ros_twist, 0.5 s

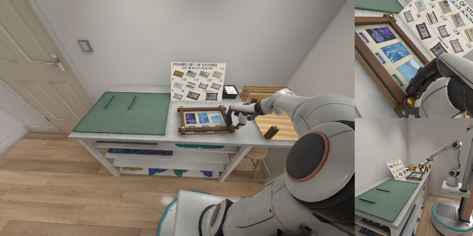R 539 -92 74, 0 -1 -100, 86 51 -1, 26, tips 21 43 177, 34 90 178, 9 90 178, -14 57 94, -30 56 84. Base. Camera 21 168 609, 70 10 -71, 15 -99 0

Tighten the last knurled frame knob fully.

twist: {linear: {x: 0.003, y: -0.001, z: -0.002}, angular: {x: 0.00, y: 0.01, z: 1.48}}
gripper: {position: 0.026}
thumb: {thumb_x: 0.000, thumb_y: 0.000, thumb_z: 0.000}
index: {index_x: 0.000, index_y: 0.000, index_z: 0.000}
middle: {middle_x: 0.000, middle_y: 0.000, middle_z: 0.000}
ring: {ring_x: 0.000, ring_y: 0.000, ring_z: 0.000}
little: {little_x: 0.000, little_y: 0.000, little_z: 0.000}
cmd_vel: {linear: {x: 0.000, y: 0.000}, angular: {z: 0.000}}
